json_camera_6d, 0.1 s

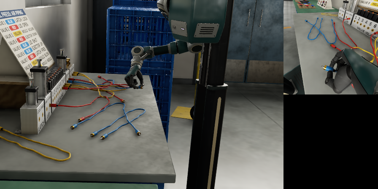R -14 -27 1713, 33 94 -8, -68 18 -72, 2, tips 18 34 106, 19 58 108, 7 44 65, -9 41 58, -21 41 53. Base. Camera 492, 5 -96 -28
{"arm": {"position": [-0.014, -0.027, 1.713], "rotation": [0.658, -0.296, -0.693, -0.675, 0.176, -0.716], "gripper": 0.002, "thumb": [0.018, 0.034, 0.106], "index": [0.019, 0.058, 0.108], "middle": [0.007, 0.044, 0.065], "ring": [-0.009, 0.041, 0.058], "little": [-0.021, 0.041, 0.053]}, "base": [0.000, 0.000, 0.000]}

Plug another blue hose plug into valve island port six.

{"arm": {"position": [-0.014, -0.030, 1.713], "rotation": [0.657, -0.300, -0.692, -0.675, 0.177, -0.717], "gripper": 0.000, "thumb": [0.018, 0.039, 0.104], "index": [0.020, 0.052, 0.105], "middle": [0.007, 0.044, 0.063], "ring": [-0.010, 0.042, 0.057], "little": [-0.021, 0.041, 0.052]}, "base": [0.000, 0.000, 0.000]}
